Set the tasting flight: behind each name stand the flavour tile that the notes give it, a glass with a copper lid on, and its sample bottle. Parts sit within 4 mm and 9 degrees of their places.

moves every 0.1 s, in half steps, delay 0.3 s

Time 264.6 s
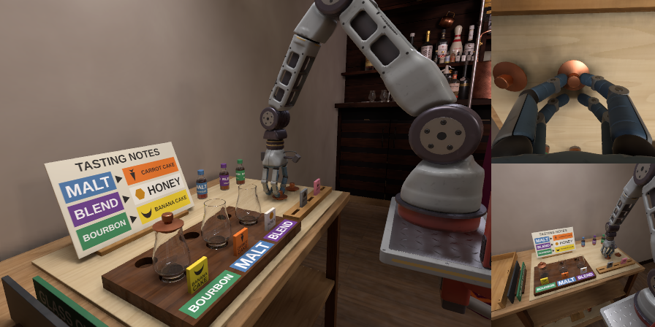C512 R525577481500600500445500416017t518485648i518518648m482514647r482486647e564435446

R500496500i500478491m500487494r500513494
R500486500m500489495r500511495
R495470493
R488454480
R477444459
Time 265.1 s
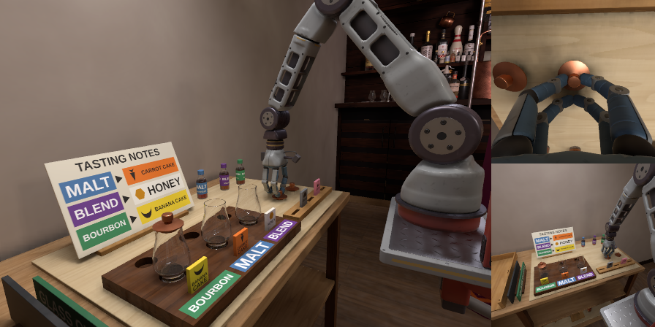C512 R525577481500600500445500416014t518487647i518517647m482506643r482494643e564435446

R465438439
R455440423
R452442415
R450446411
R448446409
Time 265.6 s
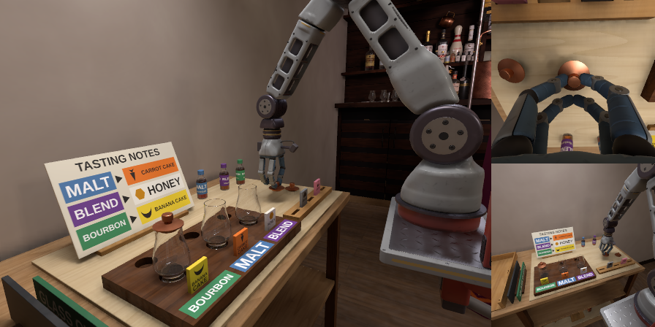C512 R521566474500600500445500416014t518486647i518517647m482506643r482494643e568429437

R447450408
R447450408
R448452406
R448456406
R448462404
